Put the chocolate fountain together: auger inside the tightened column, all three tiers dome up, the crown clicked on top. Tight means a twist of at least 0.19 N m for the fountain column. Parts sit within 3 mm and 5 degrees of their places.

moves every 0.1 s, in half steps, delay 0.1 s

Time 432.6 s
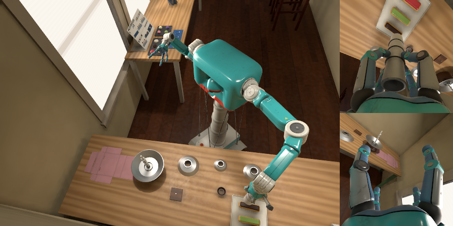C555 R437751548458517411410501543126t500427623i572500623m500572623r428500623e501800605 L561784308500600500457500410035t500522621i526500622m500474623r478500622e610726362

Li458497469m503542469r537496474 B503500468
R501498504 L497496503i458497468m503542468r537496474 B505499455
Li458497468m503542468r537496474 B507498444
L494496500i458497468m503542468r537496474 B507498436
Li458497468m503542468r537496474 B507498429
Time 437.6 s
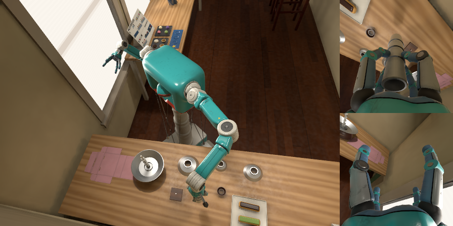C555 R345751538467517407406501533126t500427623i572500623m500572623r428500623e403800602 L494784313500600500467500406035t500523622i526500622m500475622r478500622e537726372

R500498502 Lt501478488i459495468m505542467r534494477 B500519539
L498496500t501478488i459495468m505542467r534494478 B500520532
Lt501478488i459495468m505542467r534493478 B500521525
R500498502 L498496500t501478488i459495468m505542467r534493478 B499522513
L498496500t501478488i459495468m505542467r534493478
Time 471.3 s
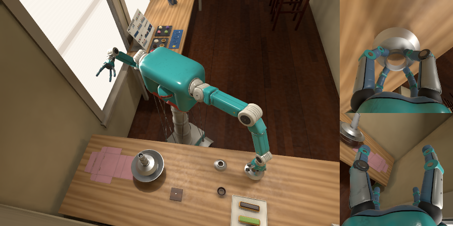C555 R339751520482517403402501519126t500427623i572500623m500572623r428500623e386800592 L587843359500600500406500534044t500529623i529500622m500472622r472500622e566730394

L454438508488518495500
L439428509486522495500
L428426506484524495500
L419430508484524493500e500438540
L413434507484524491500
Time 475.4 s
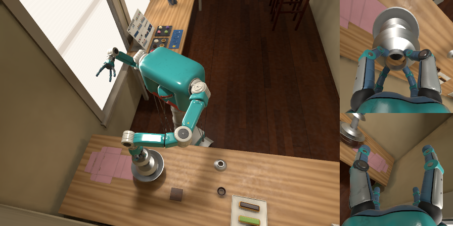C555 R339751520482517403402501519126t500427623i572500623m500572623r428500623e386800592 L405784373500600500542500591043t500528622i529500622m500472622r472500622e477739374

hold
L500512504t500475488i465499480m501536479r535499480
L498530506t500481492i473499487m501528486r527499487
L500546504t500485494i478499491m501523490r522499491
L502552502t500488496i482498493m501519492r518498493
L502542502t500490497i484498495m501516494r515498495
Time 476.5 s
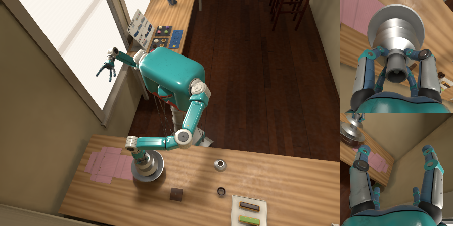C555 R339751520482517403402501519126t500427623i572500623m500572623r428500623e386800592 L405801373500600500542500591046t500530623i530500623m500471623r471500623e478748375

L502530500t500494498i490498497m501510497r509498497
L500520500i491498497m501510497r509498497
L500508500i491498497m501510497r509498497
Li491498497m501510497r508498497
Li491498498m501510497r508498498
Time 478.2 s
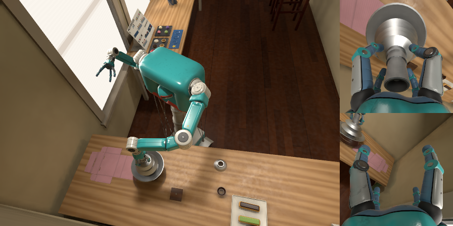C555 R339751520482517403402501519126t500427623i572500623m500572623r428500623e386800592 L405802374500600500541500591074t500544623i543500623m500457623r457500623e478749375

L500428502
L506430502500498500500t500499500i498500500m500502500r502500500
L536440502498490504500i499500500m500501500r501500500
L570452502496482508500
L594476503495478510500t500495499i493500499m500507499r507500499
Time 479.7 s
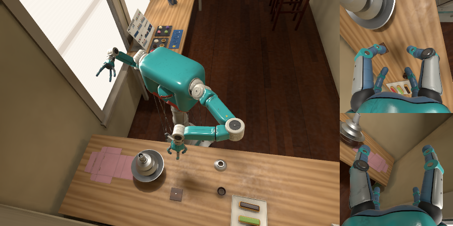C555 R339751520482517403402501518126t500427623i572500623m500572623r428500623e386800592 L465794376482598488490510599062t500538624i537500623m500463624r462500623e544735377

L594538503509476490500
L590540503511476489500
L590544503511476489500
L588546503509476490500
L590548503506474492500
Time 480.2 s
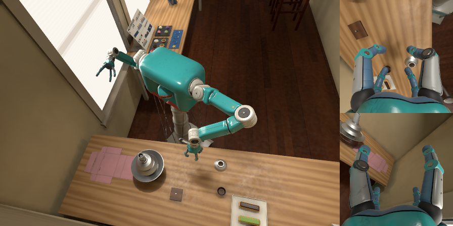C555 R339751520482517403402501519126t500427623i572500623m500572623r428500623e386800592 L490807376492599493469504595062t500538624i538500623m500462623r462500623e559724389

L588550503504476496500
L584552502504476498500
L582556500504476498500
L580560500504476498500
L576566502504476496500
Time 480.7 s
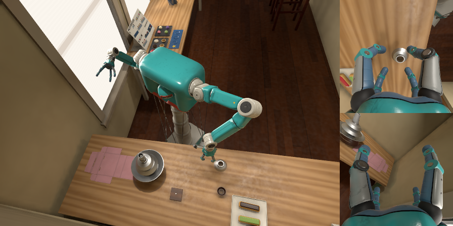C555 R339751520482517403402501519126t500427623i572500623m500572623r428500623e386800592 L514822377497600497447501585062t500538624i538500623m500462623r462500623e564717396

L570568502502476496500
L562570501502476498500
L554572501502478498500
L538558502502484498500
L526542501502488498500
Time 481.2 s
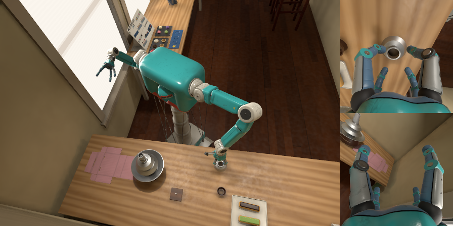C555 R339751520482517403402501519126t500427623i572500623m500572623r428500623e386800592 L531842378499600500430500572062t500538624i538500623m500462623r462500623e565725394

L512522501
L502504500500498500500
hold
L500496500
hold
hold
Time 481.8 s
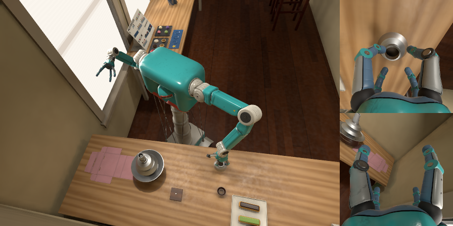C555 R339751520482517403402501519126t500427623i572500623m500572623r428500623e386800592 L534847378500600500427500569062t500538624i538500623m500462623r462500623e566729393

L499510490t500499500i499500500m500501500r501500500
L499524480
L499534484t500494499i493500499m500507499r506500499
L500534494t500498500i498500500m500502500r502500500
L500520500t500495499i494500499m500506499r506500499
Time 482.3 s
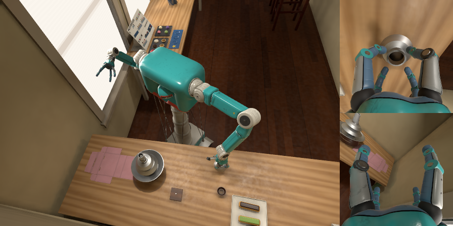C555 R339751520482517403402501519126t500427623i572500623m500572623r428500623e386800592 L533853375500600500427500569056t500535623i535500623m500465623r465500623e565735392

L500504500t500501500i501500500m500499500r499500500
hold
Lt500496500i497500500m500503500r503500500
Lm500504500
hold
Lt500495500i496500500m500504500r504500500
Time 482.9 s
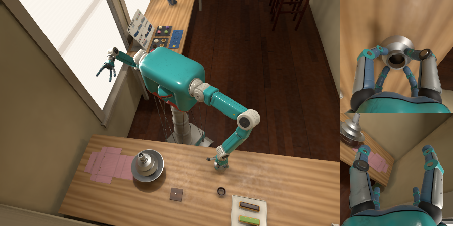C555 R339751520482517403402501519126t500427623i572500623m500572623r428500623e386800592 L533855375500600500427500569048t500530623i531500623m500469623r469500623e565738392

Lt500495500i496500500m500504500r504500500
Lt500495500i496500500m500504500
Lt500501500i496500500m500499500r504500500
Lt500498499i499500500m500501500r501500500
Lt500486494i483500493m500519492r517500493
Lt500474487i468500481m500534481r532500482
L500494500t500469481i459500471m500542471r541500472
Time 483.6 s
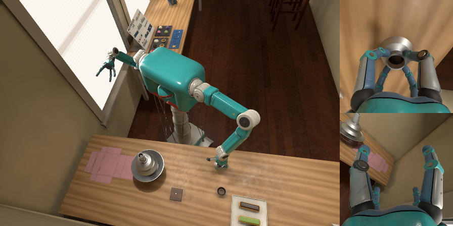C555 R339751520482517403402501519126t500427623i572500623m500572623r428500623e386800592 L533855375500600500427500569039t500525623i526500622m500473623r473500622e565738392

L500476500i461500472m500541472r539500473
L500458500i461500474m500540473
L500452500r539500474
L500454502
L500470500
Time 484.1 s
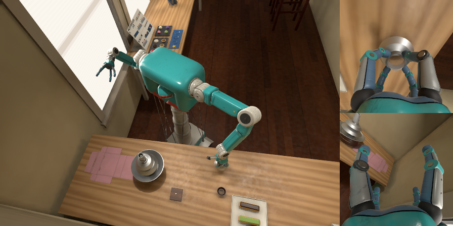C555 R339751520482517403402501519126t500427623i572500623m500572623r428500623e386800592 L534847375500600500427500569038t500524622i525500622m500473622r474500622e565731393

hold
hold
hold
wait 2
L488478501498506500500
L472456501498512502500
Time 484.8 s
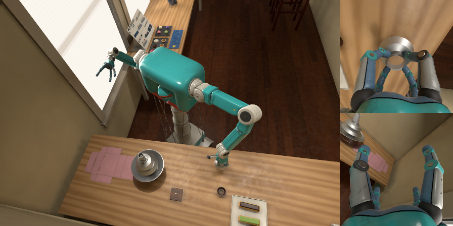C555 R339751520482517403402501519126t500427623i572500623m500572623r428500623e386800592 L534845375500600500427500569038t500524622i525500622m500473622r474500622e565728393

L454438502498518504500
L440428501496522506500
L432426500496524506500
L426430500496524504500
L420434500494524504500
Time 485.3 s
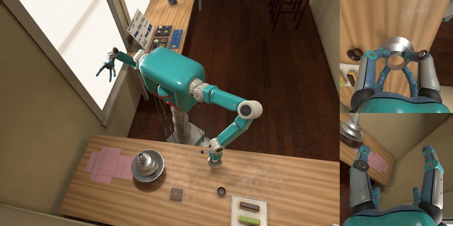C555 R339751520482517403402501519126t500427623i572500623m500572623r428500623e386800592 L520829375496600497440500580038t500524622i525500622m500473622r474500622e565719395

L418436500494524504500
L416440502496524504500
L414440501494526506500
L414442499494526506500
L414446499494524504500
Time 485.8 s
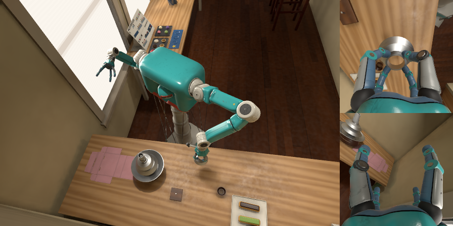C555 R339751520482517403402501519126t500427623i572500623m500572623r428500623e386800592 L497812374491599493461503592038t500524622i525500622m500473622r474500622e562721392

L412448499494524502500e458540456
L410448499496524500500
L408448497496524498500
L408450499498524498500
L408452499500524496500
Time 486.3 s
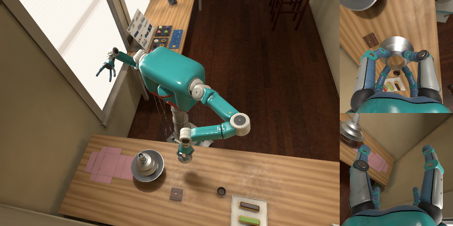C555 R339751520482517403402501519126t500427623i572500623m500572623r428500623e387800592 L472798374488599490484508598038t500524622i525500622m500473622r474500622e550733380

L408454499500524494500
L406454499502524492500
L406456499502524492500
L404458501502526494500
L404458501502526494500
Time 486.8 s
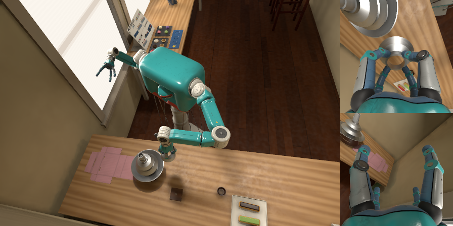C555 R339751520482517403402501519126t500427623i572500623m500572623r428500623e387800592 L446786374493600494507506600038t500524622i525500622m500473622r474500622e522740369

L404462499502524494500
L402466499502524496500
L402470499502524496500
L406478501502524494500
L420496502502520496500
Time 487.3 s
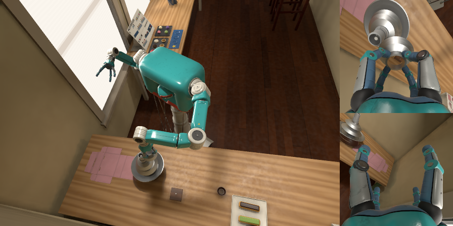C555 R339751520482517403402501519126t500427623i572500623m500572623r428500623e387800592 L419777373498600498531502595038t500524622i525500622m500473622r474500622e491738370

L438516501502514498500
L468530498500508500500
L492534500
L502522500
hold
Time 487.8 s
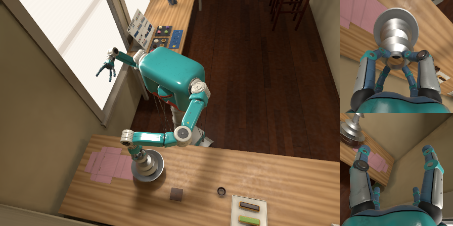C555 R339751520482517403402501519126t500427623i572500623m500572623r428500623e387800592 L405783373500600500542500591038t500524622i525500622m500473622r474500622e477739374

hold
hold
hold
hold
L502504504t500473485i464500476m500538476r536500476
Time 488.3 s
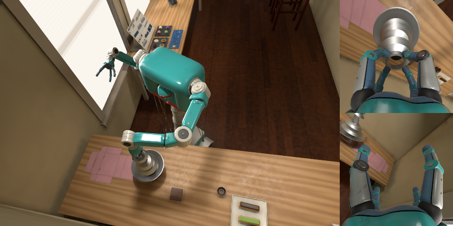C555 R339751520482517403402501519126t500427623i572500623m500572623r428500623e387800592 L405784373500600500542500591038t500524622i525500622m500473622r474500622e477740374

L502512506t500479490i471500484m500531484r529500484
L502516504t500484494i477500490m500524490r523500490
L502516502502500500500t500487495i482500492m500520492r518500492
L500522502t500489496i485500494m500516494r515500494
L500530500t500491497i487500495m500514495r513500495
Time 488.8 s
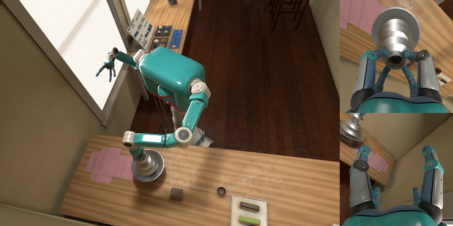C555 R339751520482517403402501519126t500427623i572500623m500572623r428500623e387800592 L405788374500600500542500591039t500525623i526500622m500473622r474500622e478742374

L502534500t500492497i488500496m500512496r511500496
L502532502t500493498i490500497m500511497r510500497
L502526502t500493498m500510497r509500497
L500520500t500494498i491500497m500510497
L500508500m500509497r508500497
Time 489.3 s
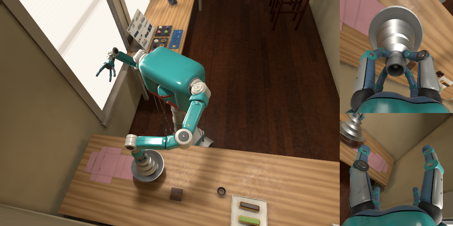C555 R339751520482517403402501519126t500427623i572500623m500572623r428500623e387800592 L405797374500600500542500591040t500525623i527500623m500472623r473500622e478746375

Lt500494498i492500498
hold
Lt500495498
Lt500496498i494500498m500506498r506500498
Lt500499500i498500500m500502500r502500500
L502498502500498500500t500501500i501500500m500499500r499500500
Lt500502500i502500500m500498500r498500500
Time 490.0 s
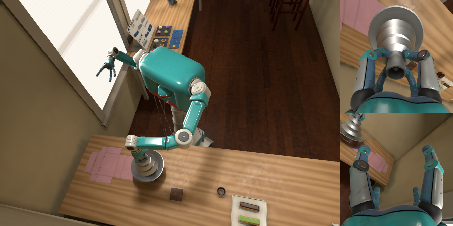C555 R339751520482517403402501519126t500427623i572500623m500572623r428500623e387800592 L405798374500600500542500591041t500526623i527500623m500472623r473500622e478747375

Lt500503500i503500500m500497500r497500500
Lt500504500i504500500m500496500r496500500
L500492500t500513500i512500500m500488500r488500500
L500470500t500513500m500490500r489500501
L502448502i509500500
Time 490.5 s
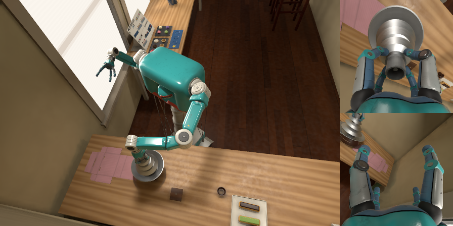C555 R339751520482517403402501519126t500427623i572500623m500572623r428500623e387800592 L405798374500600500541500591052t500532623i532500623m500466623r468500622e478747375

L514434509498498502500i505500500
L529428514496496504500i503500500m500498500r497500500
L559436519493494510500
L589452521493490514500
L605470514491488514500
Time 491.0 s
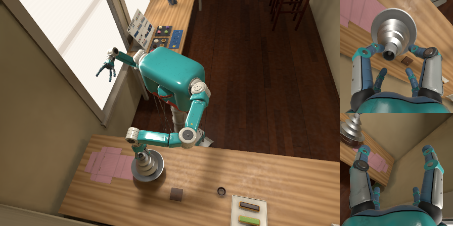C555 R339751520482517403402501519126t500427623i572500623m500572623r428500623e387800592 L412782376496600497538504592070t500542623i541500623m500459623r458500623e486739371

L608486504491490514500t500501500i501500500m500499500
L608500496493490516500
L609508490493490516500
L607516484493490514500
L605520482493490514500
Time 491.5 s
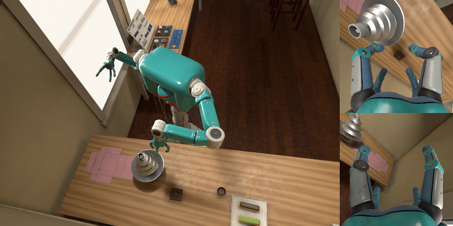C555 R339751520482517403402501518126t500427623i572500623m500572623r428500623e386800592 L441779377482598488527517595071t500542623i542500623m500458623r458500623e521737369

L601526477493490514500
L599530475493490512500
L598534473492488506500
L594536471492488502500
L592540467492488502500
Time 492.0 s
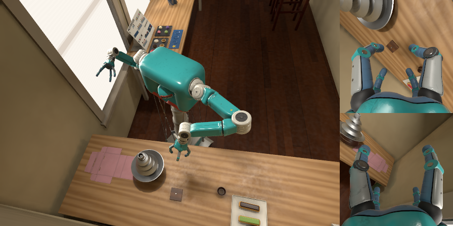C555 R339751520482517403402501518126t500427623i572500623m500572623r428500623e386800592 L469788370473594479515526595071t500542623i542500623m500458623r458500623e555726384

L590542465490488499500
L590546463490488499500
L584550462494488500500
L582554460500488496500
L580556458508490492500
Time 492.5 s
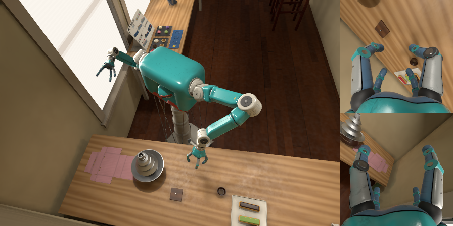C555 R339751520482517403402501519126t500427623i572500623m500572623r428500623e387800592 L493801360476592469504533594071t500543623i542500623m500458623r458500623e564712398

L574558456514490493500
L570562456517490491500
L567566453519490491500
L561570453521490491500
L555574451519490489500
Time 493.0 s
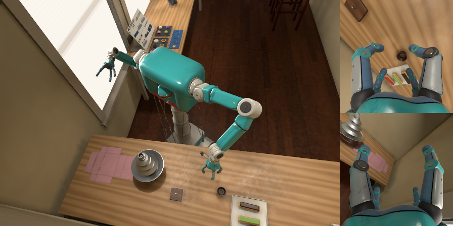C555 R339751520482517403402501519126t500427623i572500623m500572623r428500623e387800592 L514819348485597479497521598071t500543623i542500623m500458623r458500623e564719395

L549578451519490487500
L541580450519490489500
L531578452517490489500e464586466
L520562461513492491500
L511544473508494492500
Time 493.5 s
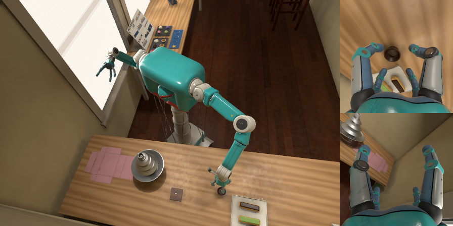C555 R339751520482517403402501519126t500427623i572500623m500572623r428500623e386800592 L527841335497600496489503599071t500543623i542500623m500458623r458500623e558742385

L509522486
hold
hold
L500496500
hold
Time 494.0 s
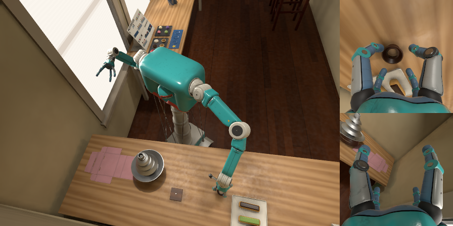C555 R339751520482517403402501519126t500427623i572500623m500572623r428500623e386800592 L529848331500600500487500599071t500543623i542500623m500458623r458500623e554749383

hold
L499508490
L497520482t500499500i498500500m500502500r502500500
L497532486i499500500m500501500r501500500
L498540494
L502540498t500499500
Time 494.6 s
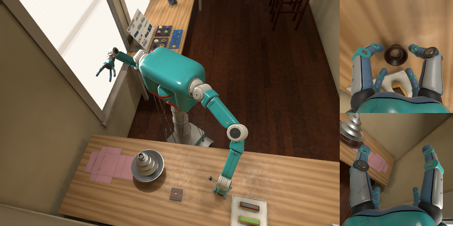C555 R339751520482517403402501519126t500427623i572500623m500572623r428500623e386800592 L528853329500600500487500599070t500542623i542500623m500459623r458500623e551755382

L502532500
L500516500
hold
hold
Lt500496500i496500500m500504500r504500500
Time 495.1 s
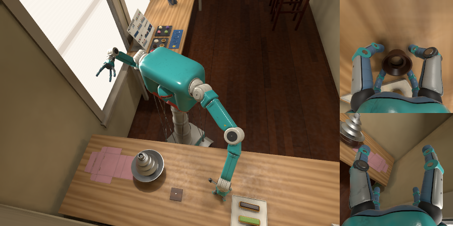C555 R339751520482517403402501519126t500427623i572500623m500572623r428500623e386800592 L528860328500600500487500599069t500541623i542500623m500459623r458500623e548761382

Lt500495500i495500500m500505500r505500500
Lt500495500r505500500
Lt500495500i495500500m500505500r505500500
Lt500495500i495500500m500505500r505500500
Lt500495500i495500500m500505500r505500500
Lt500495500i495500500m500505500r505500500
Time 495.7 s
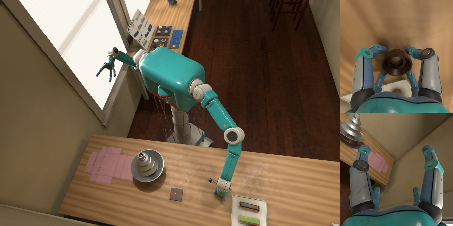C555 R339751520482517403402501519126t500427623i572500623m500572623r428500623e386800592 L528860328500600500487500599056t500534623i536500623m500465623r465500623e548761382

Lt500495500i495500500m500505500r505500500
Lt500495500i495500500m500505500r505500500
Lt500495500i495500500m500505500r505500500
Lt500495500i495500500m500505500r505500500
Lt500499500i495500500m500499500r505500500
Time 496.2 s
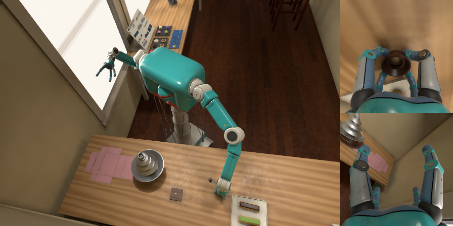C555 R339751520482517403402501519126t500427623i572500623m500572623r428500623e386800592 L528860328500600500487500599043t500527623i529500623m500471623r472500623e548761382

L500494500t500494498i492500498m500508498r508500498
L500478500t500482491i475500488m500526488r525500488
L500460500t500471483i462500475m500540475r538500475
L500450502t500469481i459500470m500542470r541500470
L500454502i460500472
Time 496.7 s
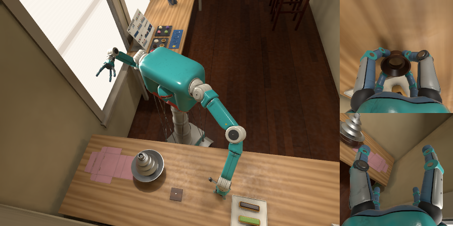C555 R339751520482517403402501519126t500427623i572500623m500572623r428500623e386800592 L528855328500600500487500599038t500524622i526500622m500473623r475500623e549757382

L500472500m500541471
L500490500t500471482
L500496500
hold
L500494502
L495480514496502504500
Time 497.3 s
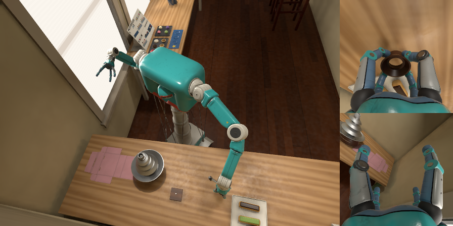C555 R339751520482517403402501519126t500427623i572500623m500572623r428500623e386800592 L528850328500600500487500599038t500524622i526500622m500473622r475500622e551753382

L488462529490504507500
L477446547485508509500
L465436556483510513500
L453432558481510515500
L445434557481510513500
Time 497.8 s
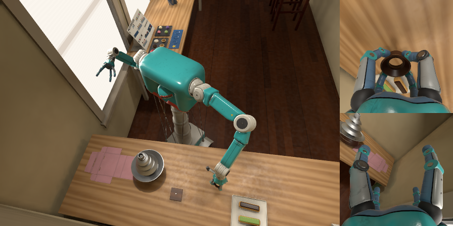C555 R339751520482517403402501519126t500427623i572500623m500572623r428500623e386800592 L522837339491599488492512599038t500524622i526500622m500473622r475500622e560739387

L439436555481510513500
L435438553479510515500
L431440548479510513500
L427442546479510513500
L422444542481510511500
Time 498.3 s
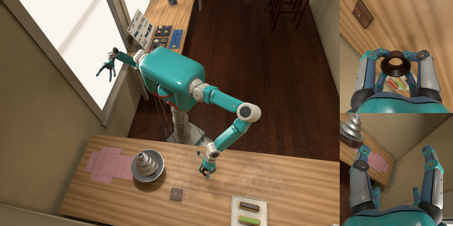C555 R339751520482517403402501519126t500427623i572500623m500572623r428500623e386800592 L503821352477593471499530595038t500524622i526500622m500473622r475500622e563723393

L422446540487510509500
L422446538494510508500
L420448538500512504500
L418450536506512502500
L416450532510512501500
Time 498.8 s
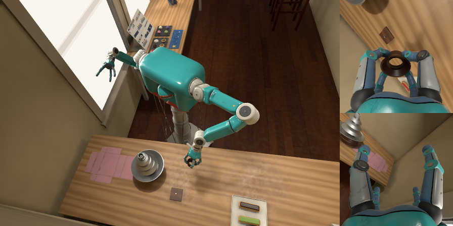C555 R339751520482517403402501519126t500427623i572500623m500572623r428500623e386800592 L481806363468589467507537593037t500524622i526500622m500473622r475500622e562723391

L412450529512512499500e454542456
L412452529510512495500e443544449
L410456527511512491500e421546444
L411456525511510487500e401548443
Re502498498 L407456523509510484500e383540446
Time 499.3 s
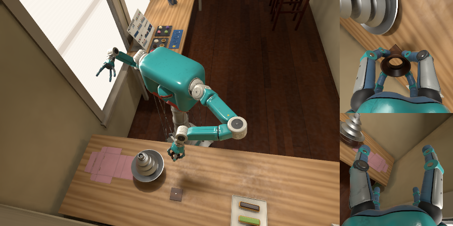C555 R339751520482517403402501519126t500427623i572500623m500572623r428500623e386800592 L457794371469593480519527595037t500524622i526500622m500473622r475500622e548735379

L407458521507510482500
L403460519509510480500
L403462515509510480500
L403466511509512482500
L402470505509510482500t500472483i460499472m500542470r540499471
